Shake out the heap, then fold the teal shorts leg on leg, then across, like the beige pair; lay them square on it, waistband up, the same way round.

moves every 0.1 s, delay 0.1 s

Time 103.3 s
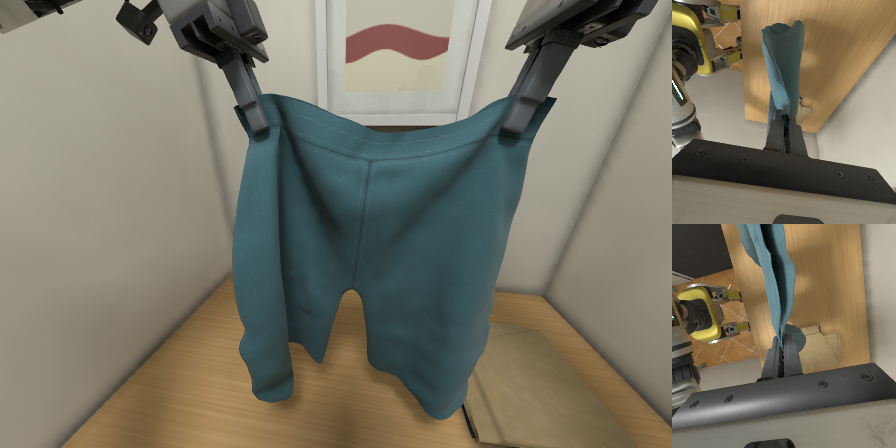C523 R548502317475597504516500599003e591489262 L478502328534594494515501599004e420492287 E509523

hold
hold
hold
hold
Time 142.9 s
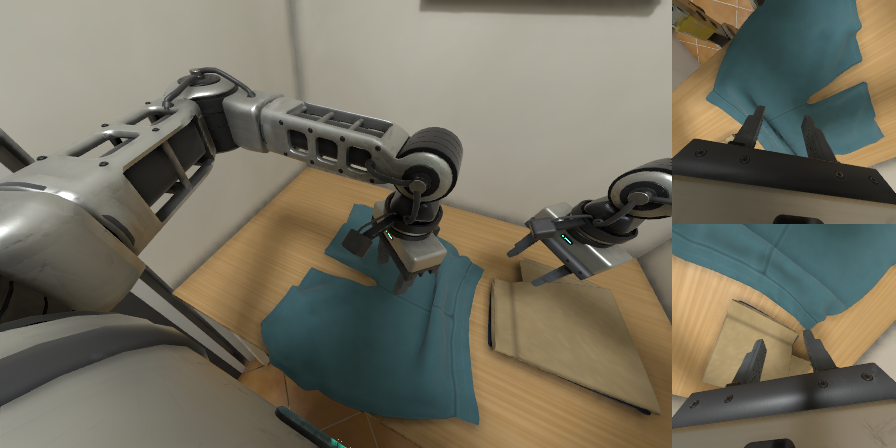C546 R593596311496599514471486594052e620527237 L524587303500600500471500596052e458531330 E526546

R493490488497513499500 L480488519500513501500
R493491488497513500503 L481489519500513501503
R493492489496513500500 L481489519500513500500
R492492489496513500500 L480489519500513500500
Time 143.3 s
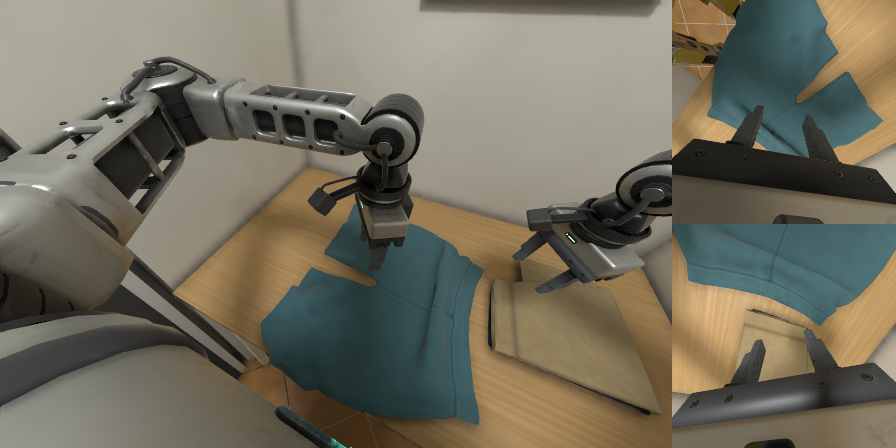C546 R590592305498600509490491599055e621524236 L515582311500600500490500600055e446528330 E526546

R491492489497513500500 L480489519500513500500
R492492488497514500500 L481489519500514500500
R492492488498514500500 L481489518500514500500
R491492488498514500503 L481490518500514501504
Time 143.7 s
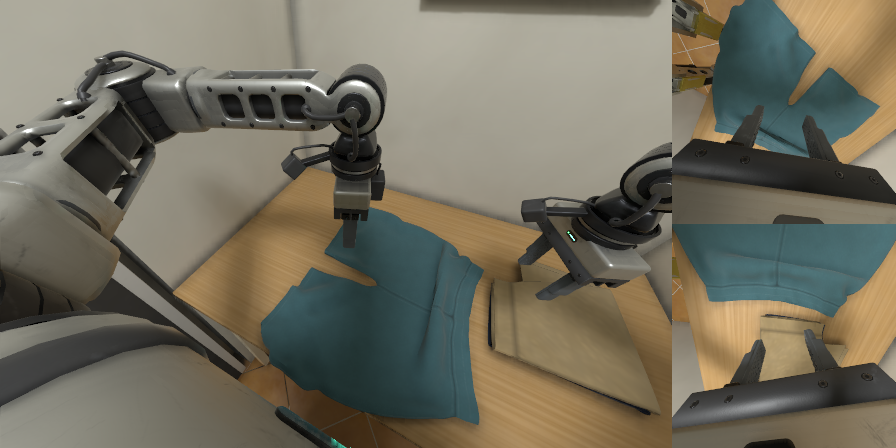C546 R586588300500600505511495599055e620522235 L506577320501600500511500599055e435527328 E526546

R490493489497514500500 L481491518500514501500
R490494489497514500500 L481491518500514500500
R490494490498513500500 L482492516500513500500
R492494491499512500500e499494499 L485493514500512500500
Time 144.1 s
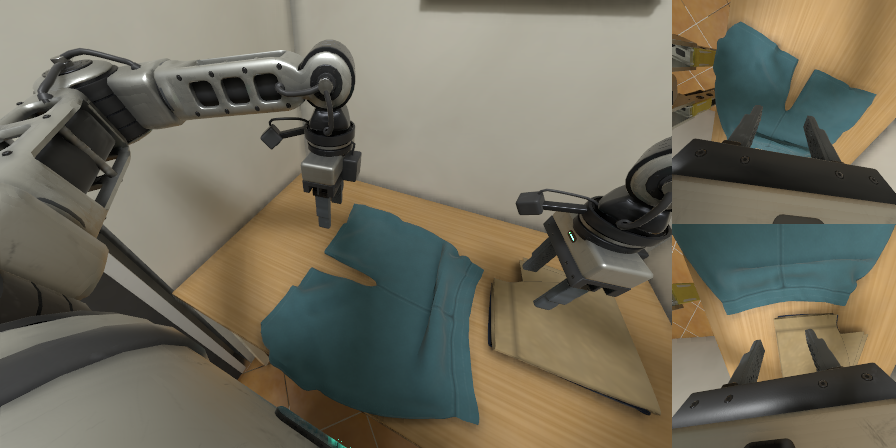C546 R582585295501600501532499595058e620520235 L497573328500600500532500595059e427526326 E526546

R494496493499509501500e499494499 L488494511500509500500
R496498495499506501500 L491496508500506500500
R498499498500504500500
L499500501
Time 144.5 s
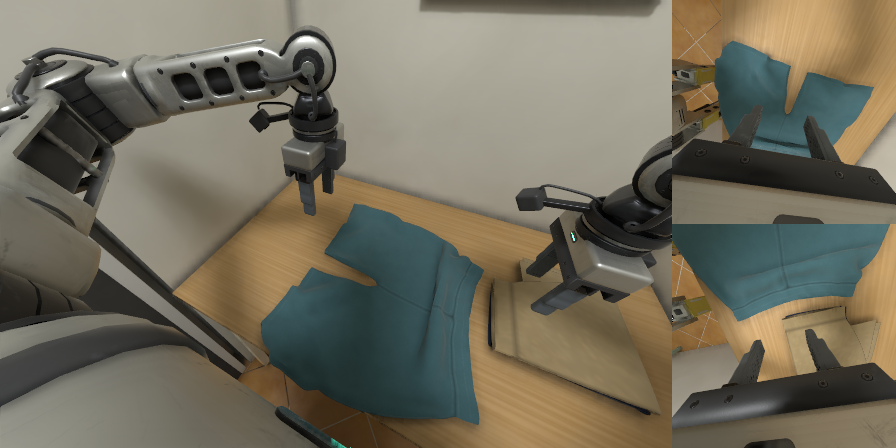C546 R579583293500600500543500590058e620518234 L493571332501600500544500590059e422526324 E526546

R500500500
hold
E498501
E484513
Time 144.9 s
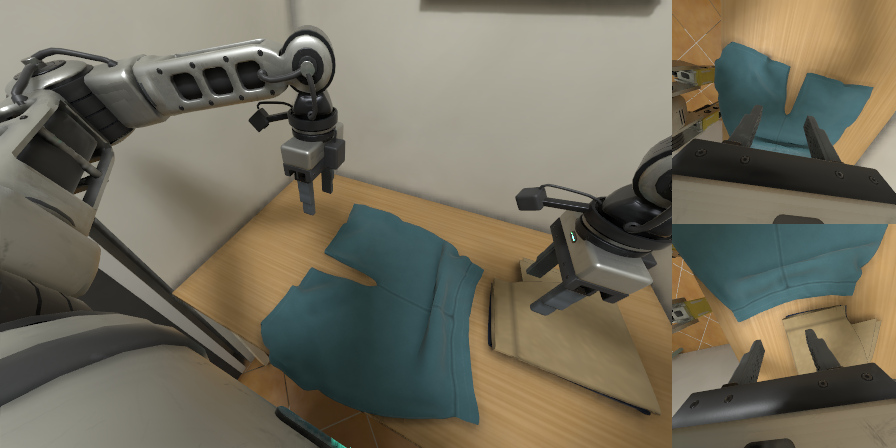C546 R579583293500600500544500590058e620517234 L493571332500600500543500590059e422526323 E526546

E461531
E444545
E447543
hold
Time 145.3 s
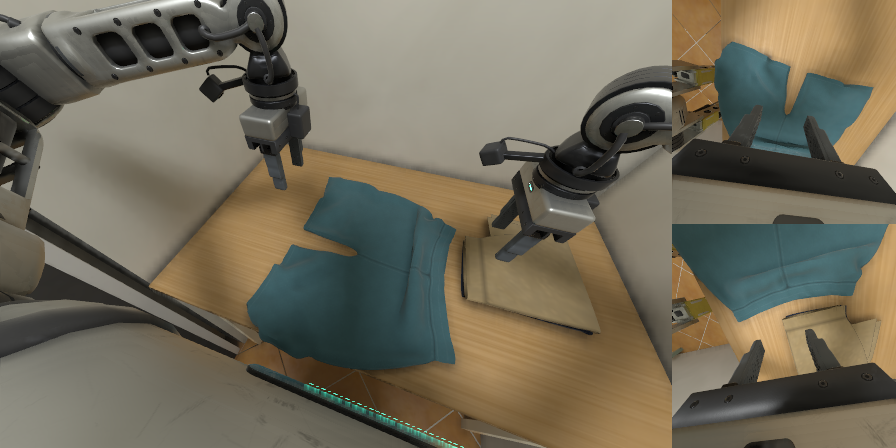C553 R568581306500600500529500596058e618515255 L476568331500600500528500596059e407524311 E516553

hold
hold
hold
hold
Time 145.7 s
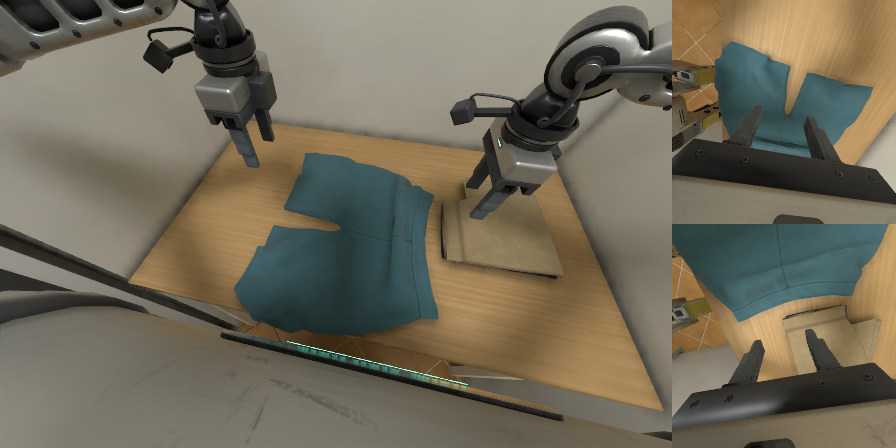C557 R562579312500600500521500598058e616514265 L468567329500600500520500598059e401522304 E512557

hold
hold
L500508503500501500506
L500517505500501500515
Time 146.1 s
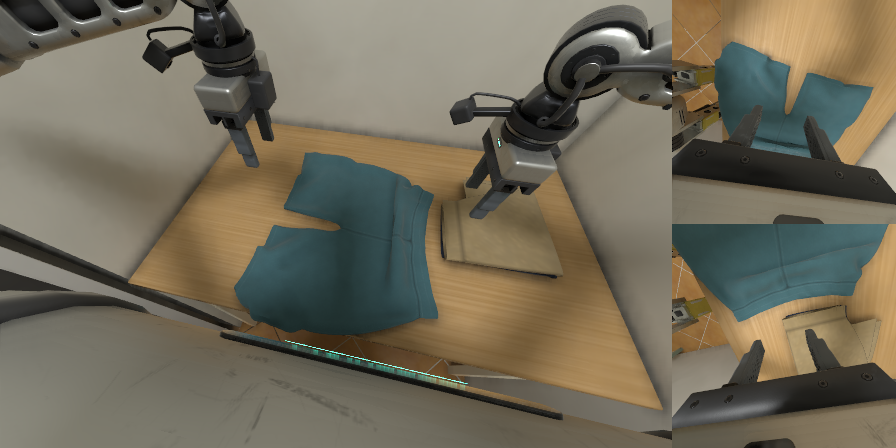C557 R561579312500600500521500598058e616514266 L468567329500600500520500598060e401522304 E512557

L499527508
L499534511500500500511
L499541512
L499545511500500500512e503514502
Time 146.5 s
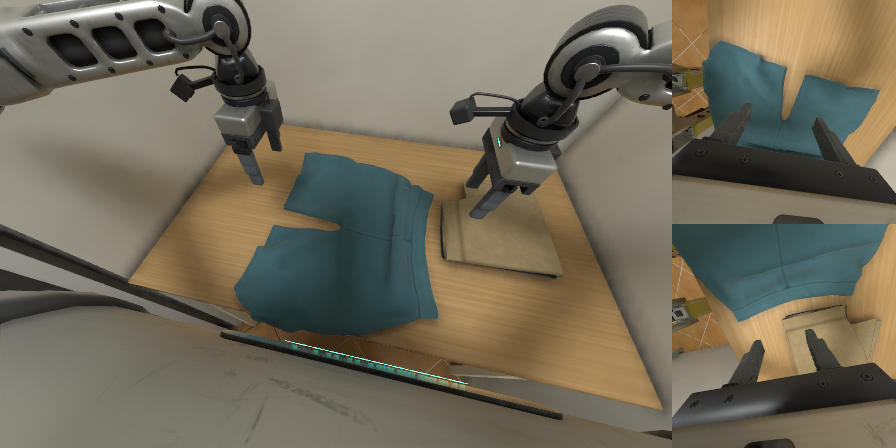C557 R561579312500600500521500598058e616514266 L468580333500600500521500598085e401527304 E512557

L499547510
L499546509500500500511
L499547507
L499547506501500500500
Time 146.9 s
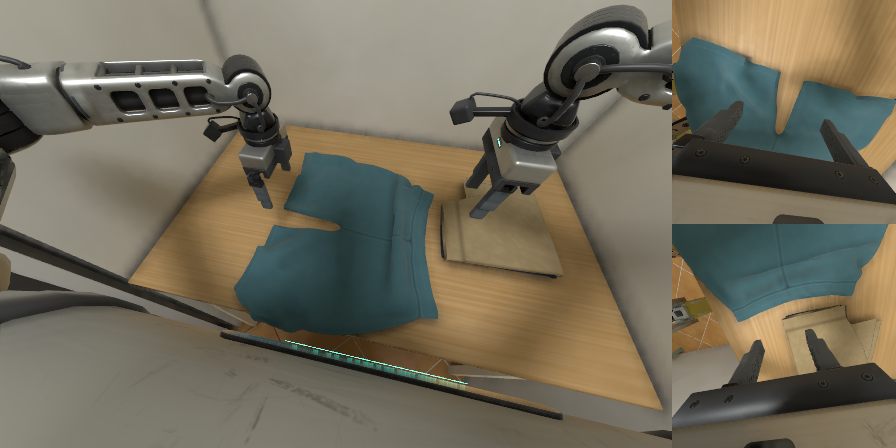C557 R561579312500600501521499598058e616514265 L467601338500600499521501598108e403534305 E512557

L499547505
L498546504
L498543503
L499538502
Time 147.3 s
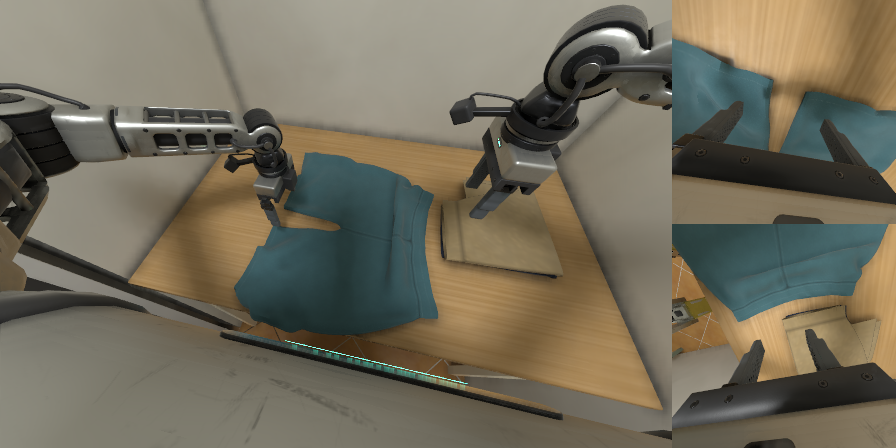C557 R561579312500600500521500598058e616514265 L467622340500600500521500598108e407543306 E512557

L500530501
L499521500
L500511500
L500503500
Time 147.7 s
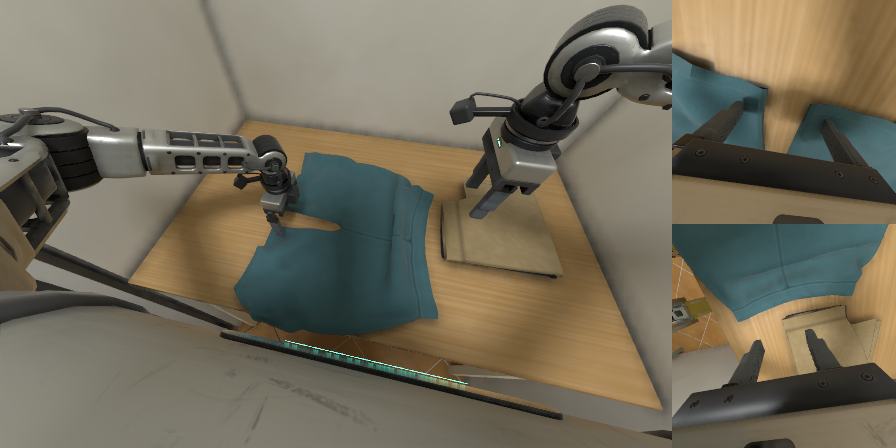C557 R561579312500600500521500598058e616514265 L466634340500600500521500598108e410549306 E512557

hold
hold
hold
hold
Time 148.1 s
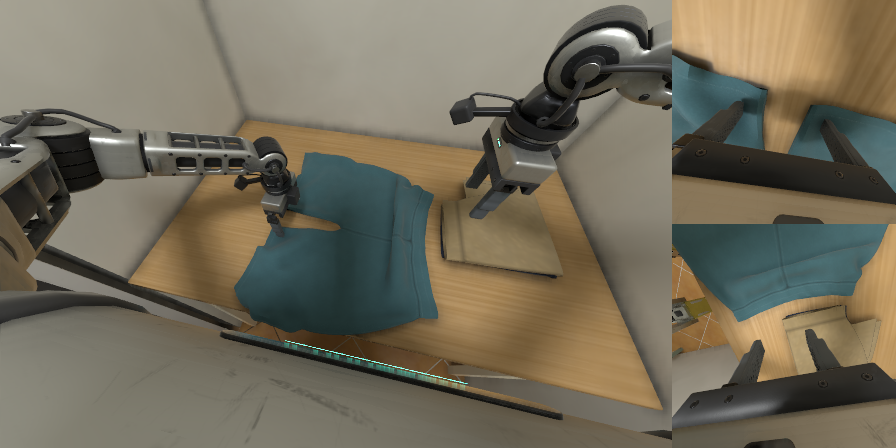C557 R561579312500600500521500598058e616514265 L466634340500600500521500598108e410550306 E512557

L500501500
L500504500
L500505500e503499502
L500505501
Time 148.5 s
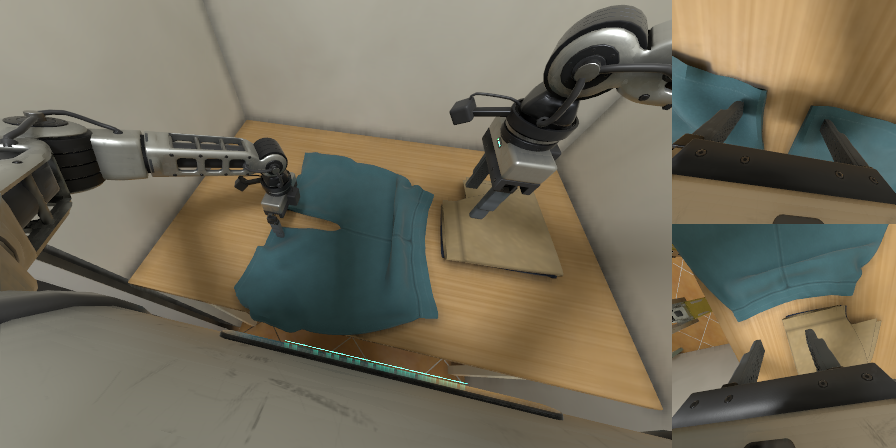C557 R561579312500600500521500598058e616514265 L466635340500600500521500598108e410550306 E512557

L500504501
L501504499
L500504499
L500500500
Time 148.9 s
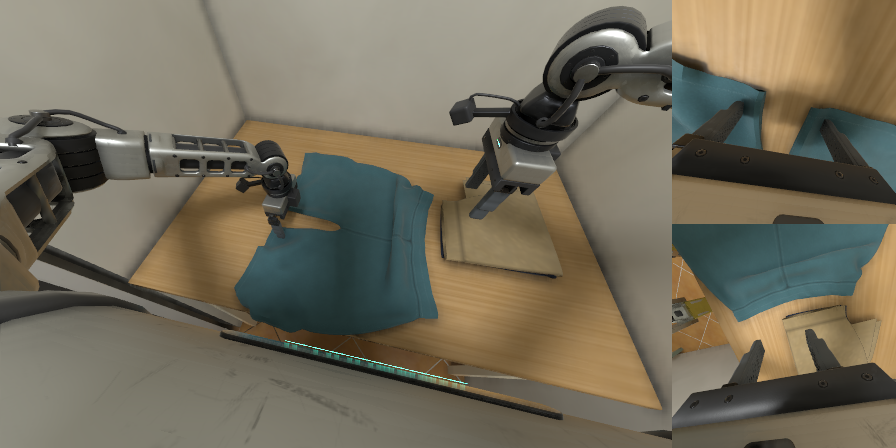C557 R561580312500600501521499598058e616514266 L466636341500600500521500598108e411550307 E512557

hold
hold
hold
hold
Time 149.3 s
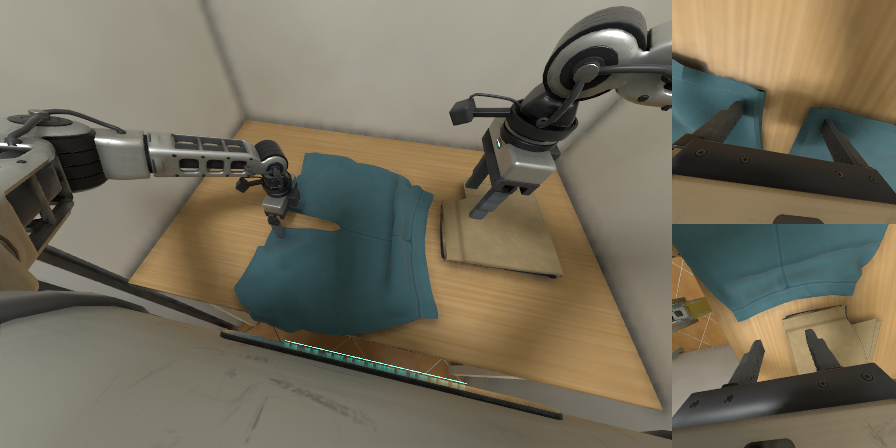C557 R561580312500600500521500598058e616514266 L466636340500600500521500598108e411550307 E512557

hold
hold
L500501499500499500500
hold
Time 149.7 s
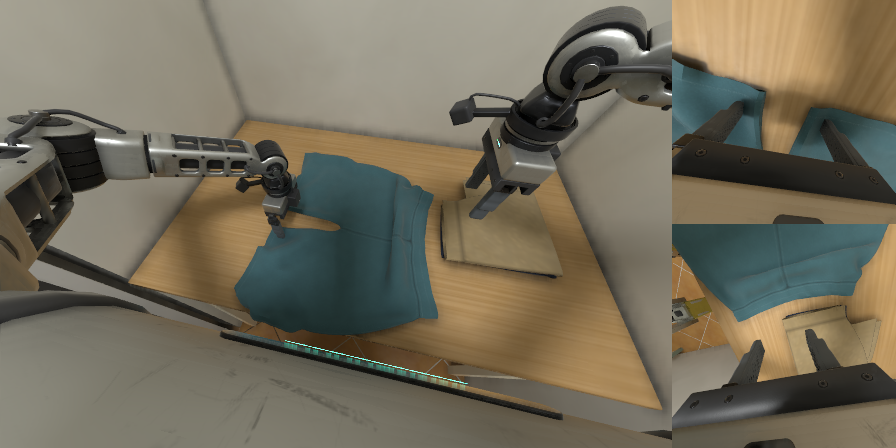C557 R561580312500600500521500598058e616514266 L466636340500600500521500598108e411550307 E512557

L499502500
L496502500
L493502501
L491502502
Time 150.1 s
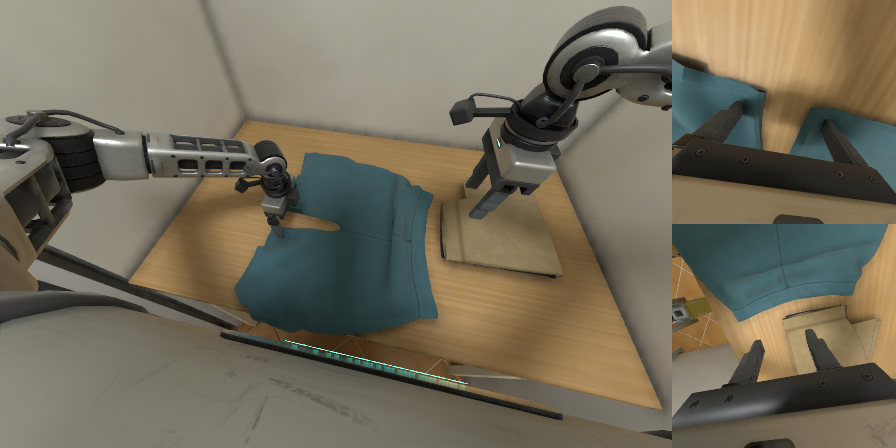C557 R561580312500600501521499598058e615514266 L465636340500600500520500598108e410550306 E512557

L489502502
L488502502
L488503502
L488503502
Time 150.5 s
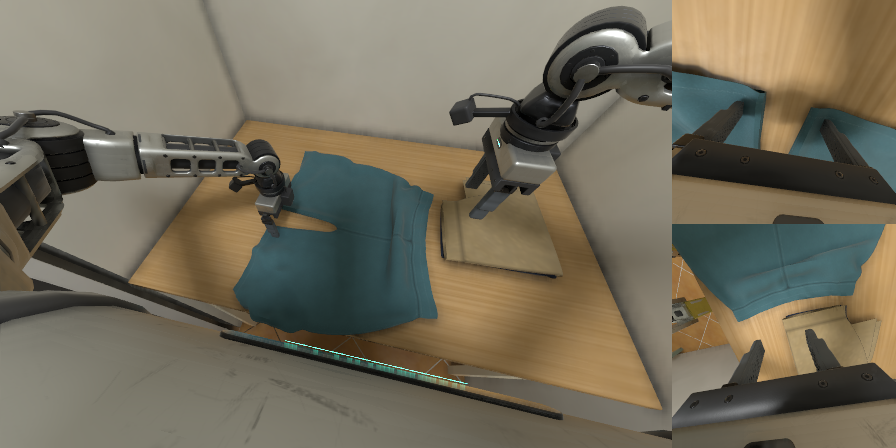C557 R561580312500600501521500598058e615514266 L462636341500600500520500598108e408549305 E512557

L487503502
L487503502
L487503502
L488503502
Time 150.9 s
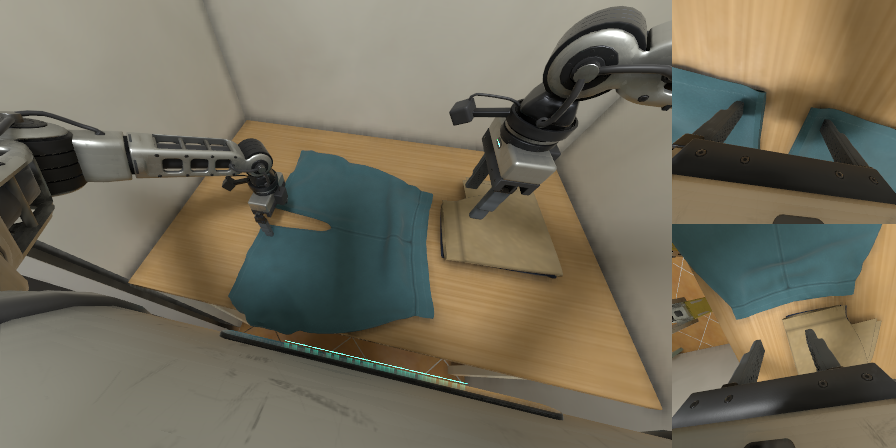C557 R561580312500600501521499598058e615514266 L458636342500600500520500598108e406549304 E512557

L489502502
L489502502
L490503502
L491502501
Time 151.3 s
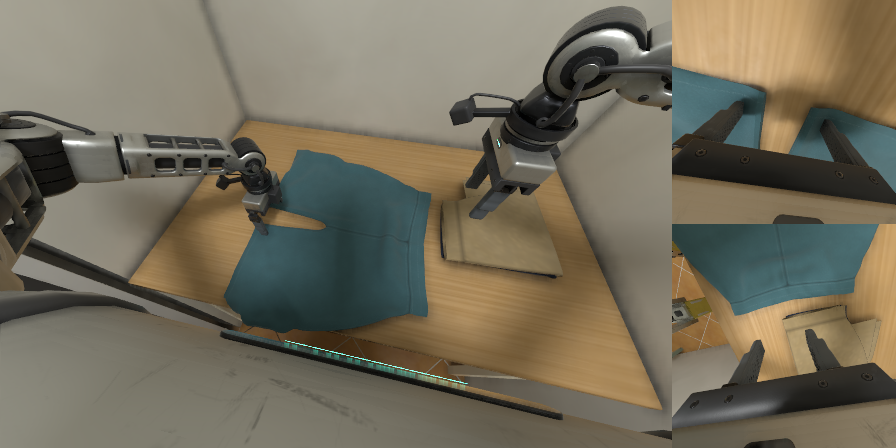C557 R561580312500600500521500598058e615514266 L454636343500600500520500598108e404548303 E512557

L492502501
hold
hold
hold
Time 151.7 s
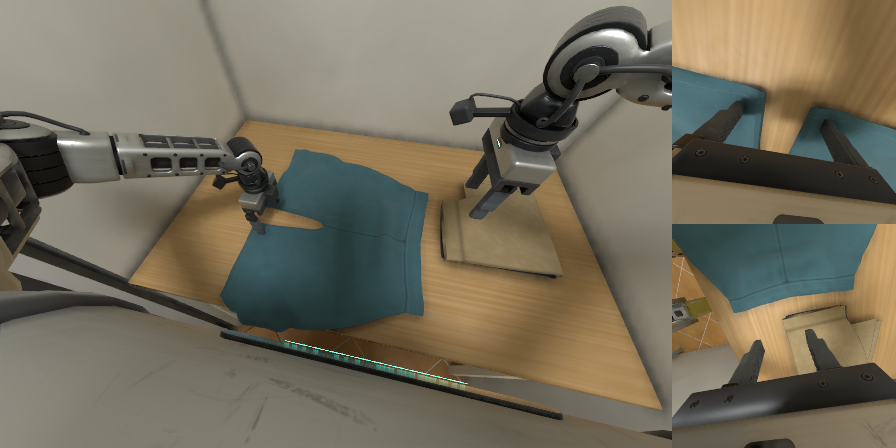C557 R561580312500600501521500598058e616514266 L452636343500600500520500598108e403548302 E512557

R499501500 L498501500
R497507501 L498495500
R495515501 L498487500499500500495
R493523502 L500477500
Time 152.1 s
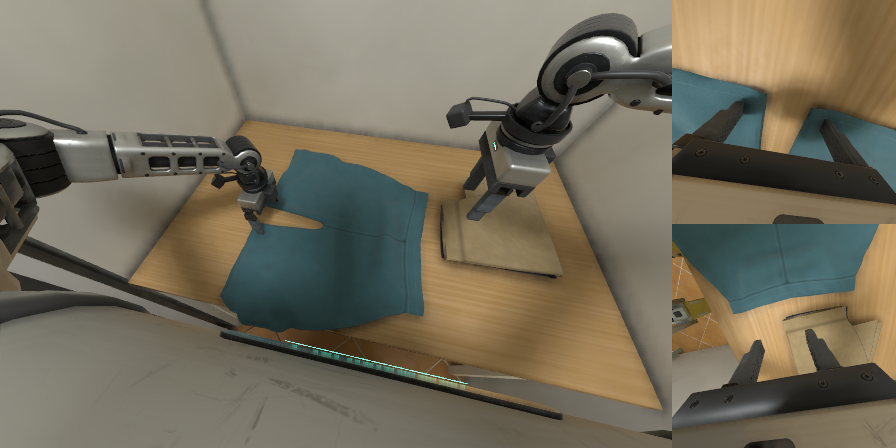C557 R561582312500600500521500598058e615514266 L452634343500600500520500598106e402548302 E512557

R491528502 L501469498500500500486
R490531500 L503465493
R490531499 L504463487500500500487
R491528498 L505465482
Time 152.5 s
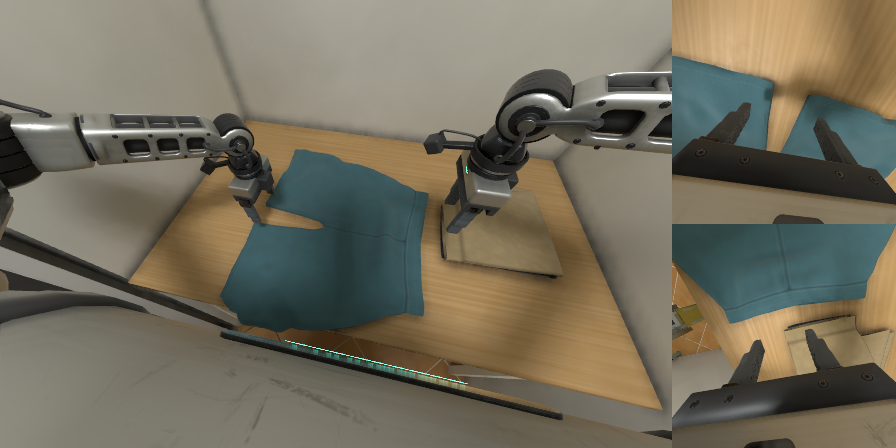C557 R557594313500600500521500598058e613519270 L452621341500600500520500598077e399542300 E512557

R492523497 L506470480499500500494
R495517497 L506478482
R497511497 L504485486
R498506498 L503492492
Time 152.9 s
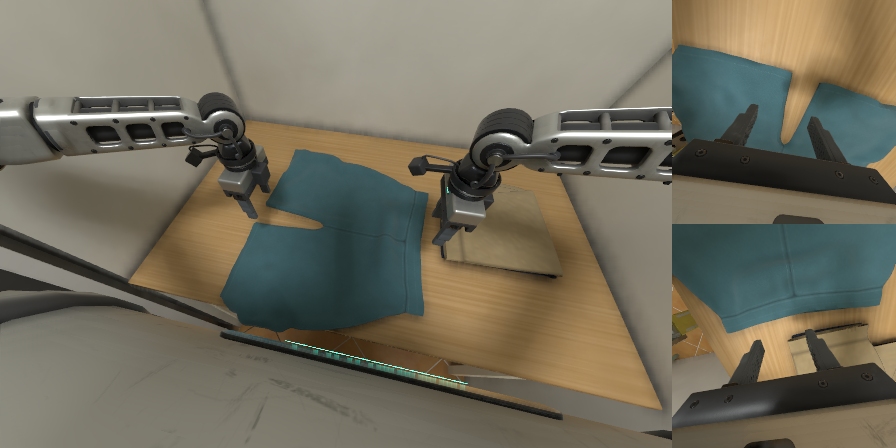C557 R554603312500600500521500598058e611525274 L455609334500600500520500598070e394538297 E512557

hold
hold
hold
B496500500
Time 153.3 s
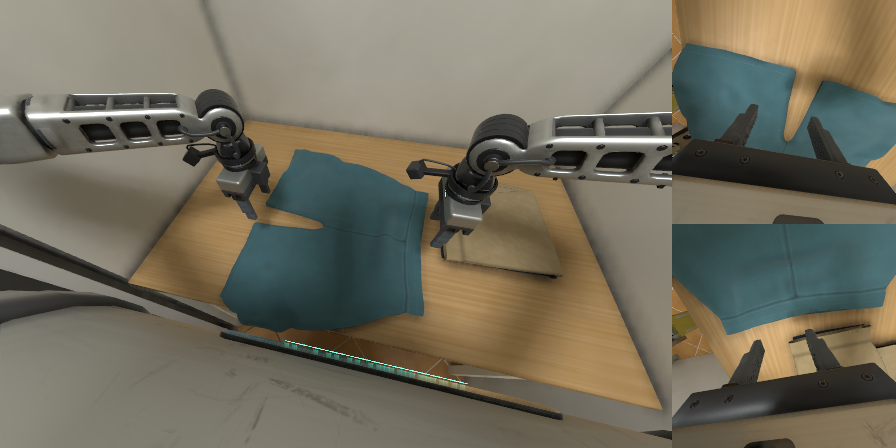C557 R553604311500600500521500598058e610525274 L455607332500600499520501598070e394537297 E512557

B484500500
B469500500
R500498498500500500500 B456500500
R500499498 B449500500
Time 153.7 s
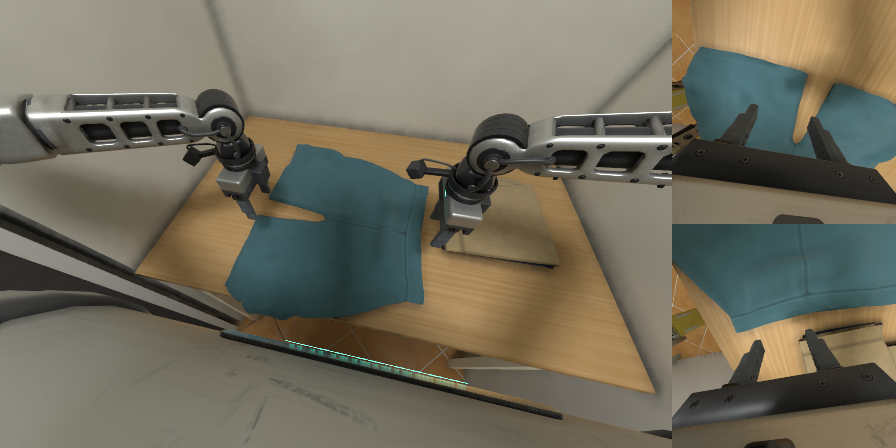C558 R553605311500600500521500598058e611525276 L455608332500600499520501598070e394537299 E512557

B449500500
B457500500
B470500500
B486500500
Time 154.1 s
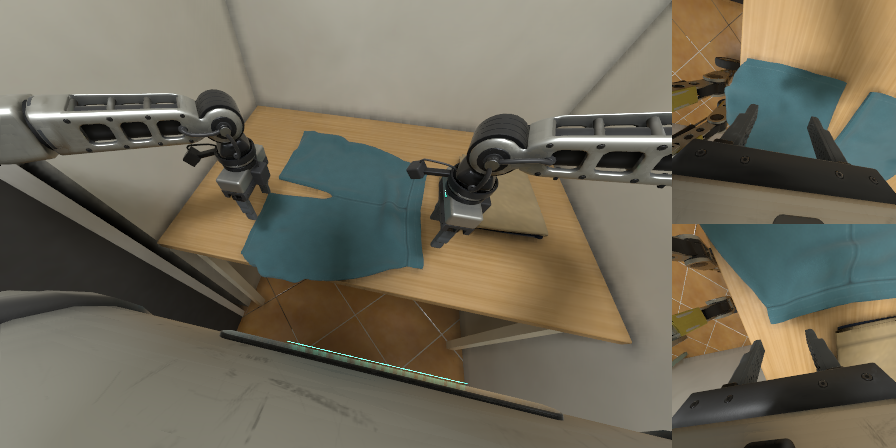C557 R554604311500600500521500598058e611525276 L455607332500600500520500598070e395537299 E512557

hold
hold
hold
hold
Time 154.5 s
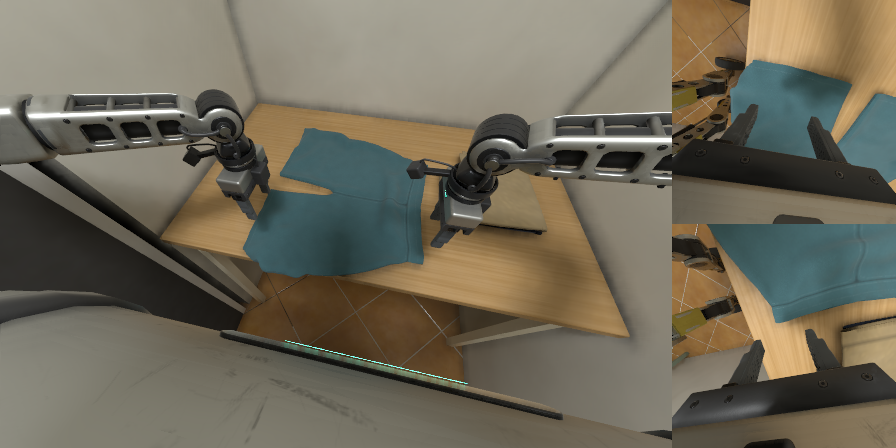C557 R554605311500600500521500598058e610525273 L455608332500600499520501598070e394537297 E512557

hold
hold
R500502500 L501501494501500500500
R499504499501500500500 L501503487503500500500
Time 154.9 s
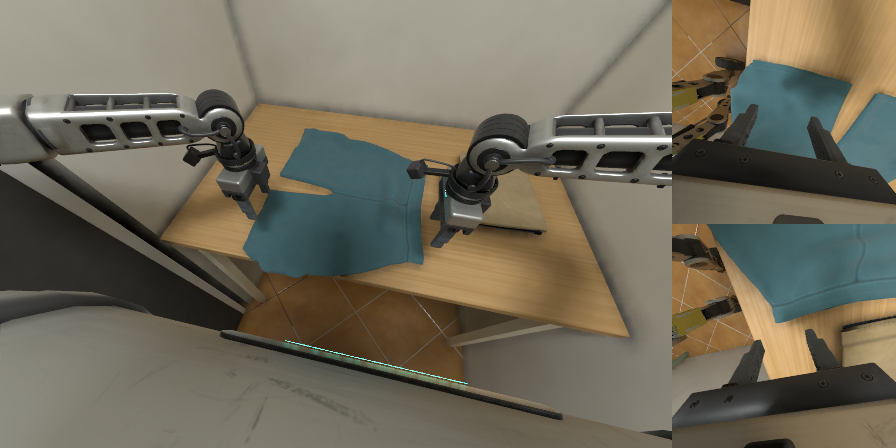C557 R554605311500600500521500598058e610525274 L455607332500600500520500598070e394537297 E512557

R498508498 L502506480504500499500
R498511498501500500500 L503508475505500499497
R498514499502500499500 L502512472505500499497
R498516499 L503514472505500499500
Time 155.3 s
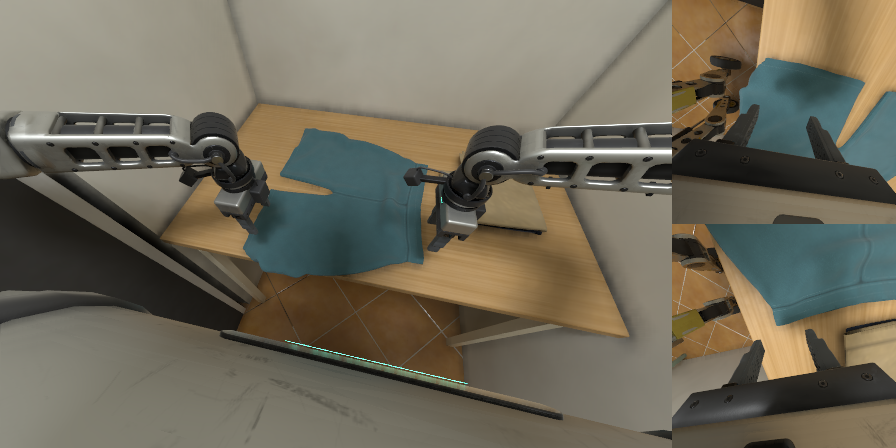C557 R553609311500600502521498598058e610527274 L456610322501600506520494598067e391538294 E512557

R498518498501500500500 L503516474504500499500
R499520498502500500500 L504518476503501499500
R498521498 L503520479503500499500
R498522499 L503521482
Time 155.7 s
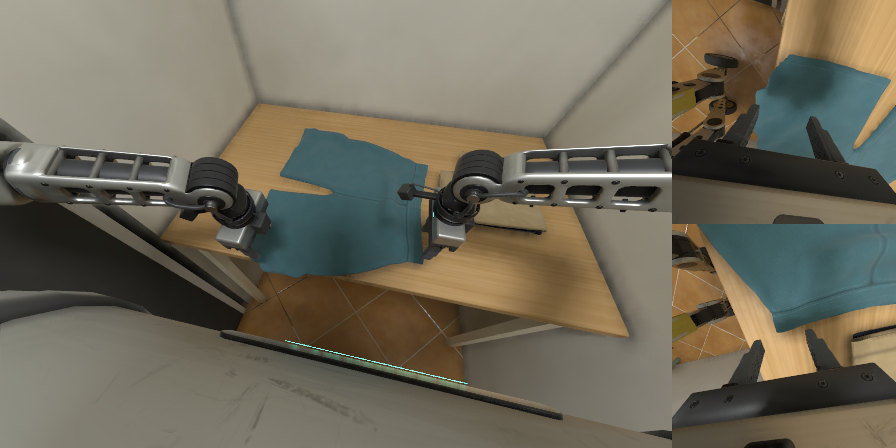C557 R552616310501600504521496598058e609531275 L458617312503599512521488597067e389541290 E512557

R499524499 L503523486501500500500
R499526499 L503525488
R499526500 L502525490
R499524499 L501524493
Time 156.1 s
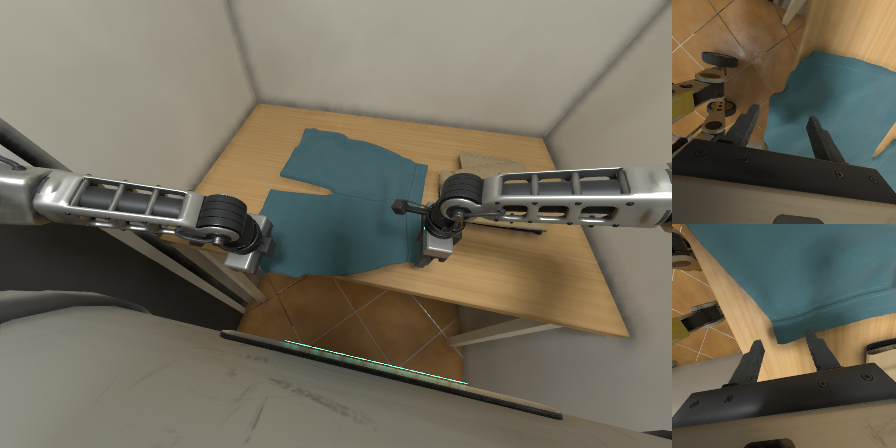C557 R551628309501600504521496598058e607537277 L459628305503599514520486597067e390547290 E512557

R499520499e494508503 L501520496e506508504
R499514499 L501515498
R500507501 L501508499
hold
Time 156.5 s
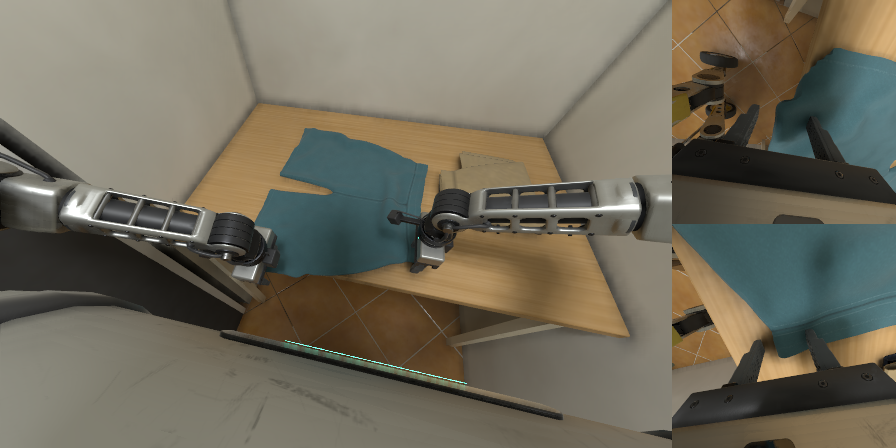C557 R551635309501600504521496598058e604542278 L460636303503599514520486597067e393551291 E512557

hold
hold
hold
hold
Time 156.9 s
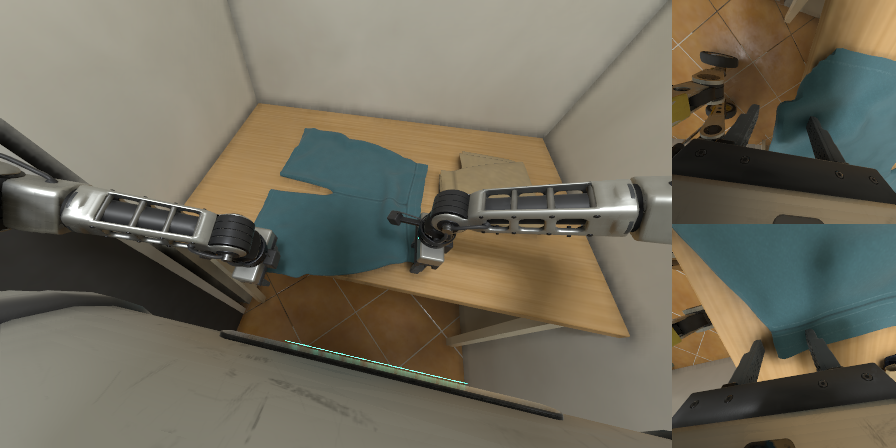C557 R551636309501600504521496598058e604542278 L460636303503599514520486597067e393551291 E512557

L500499501
hold
hold
hold
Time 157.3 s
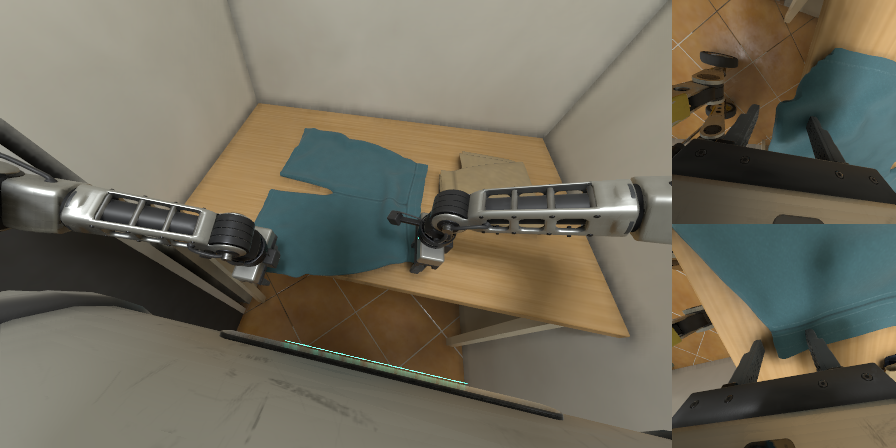C557 R551636309501600504521496598058e604542278 L460636303503599514520486597067e393551291 E512557

L500501500
R500501500 L500502500
R500503500 L500503500
R500503500 L500503500
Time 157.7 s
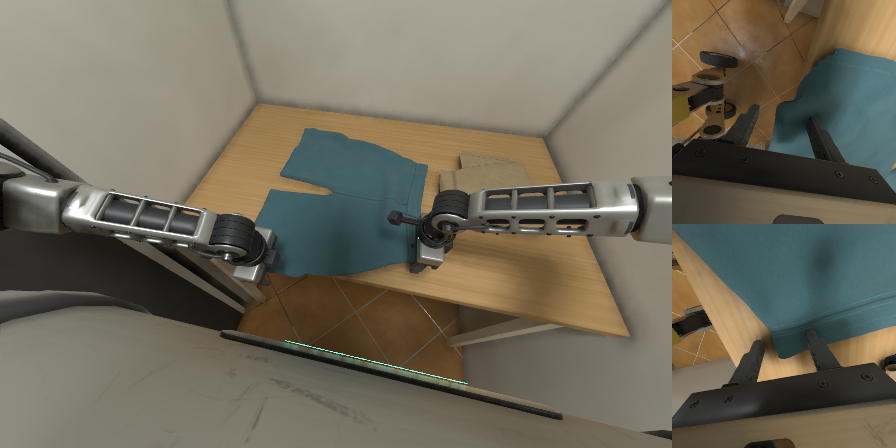C557 R551636309501600504521496598058e604542278 L460637303503599514520486597067e393551291 E512557

R500503500 L501503501
L500503501
R500503501500500500495 L500503501499500500492
R500502502 L500503503
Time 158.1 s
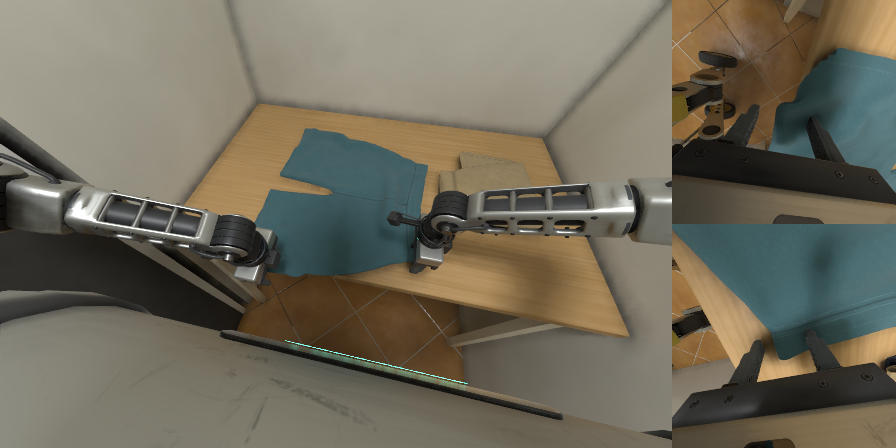C557 R551636310501600505521495598058e604542278 L460637304503599514520485597063e393552292 E512557

R501502504500500500492 L500502503499500501492
R501502504 L501502504
R501502504499500500493 L500502504499500500492
R501502504 L500502505
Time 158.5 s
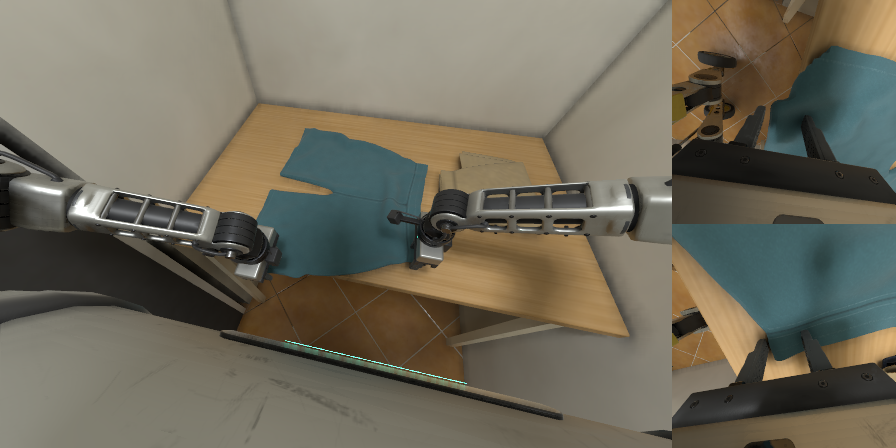C557 R551636311501600505521495598040e604542279 L460637306503599515520485597044e394552292 E512557

R501502504499500500492 L500502504499500500490
R502502505 L501502505499500501490
R502502504500500500494 L500502504499500501494
R501503504 L500501505
